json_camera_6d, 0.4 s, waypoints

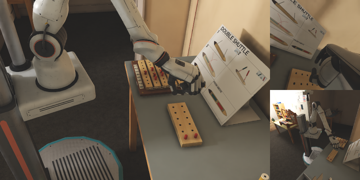R 221 22 1061, 19 83 52, 96 -5 -27, 9, tips 24 45 155, 25 89 156, 9 62 105, -14 57 93, -30 55 85. Camera 834, 2 -76 -66
{"arm": {"position": [0.221, 0.022, 1.061], "rotation": [0.203, -0.556, 0.806, 0.960, -0.048, -0.275], "gripper": 0.009, "thumb": [0.024, 0.045, 0.155], "index": [0.025, 0.089, 0.156], "middle": [0.009, 0.062, 0.105], "ring": [-0.014, 0.057, 0.093], "little": [-0.030, 0.055, 0.085]}}

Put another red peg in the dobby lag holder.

{"arm": {"position": [0.232, 0.150, 0.983], "rotation": [0.278, -0.223, 0.934, 0.958, 0.135, -0.253], "gripper": 0.009, "thumb": [0.024, 0.045, 0.154], "index": [0.025, 0.089, 0.156], "middle": [0.009, 0.062, 0.106], "ring": [-0.014, 0.057, 0.093], "little": [-0.030, 0.055, 0.084]}}
